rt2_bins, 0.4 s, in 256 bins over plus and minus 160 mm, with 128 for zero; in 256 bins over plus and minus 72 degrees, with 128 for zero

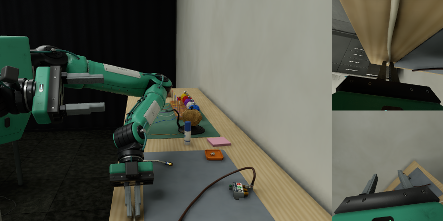R 497 122 319, 64 77 0, 55 -45 -70, 60. L 522 186 16, 56 -50 -66, 67 74 0, 9. Camera 991 -253 441, -62 74 -26, 77 64 0

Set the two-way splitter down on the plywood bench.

0 128 128 128 128 128 128 117 130 130 129 128 128 130 252
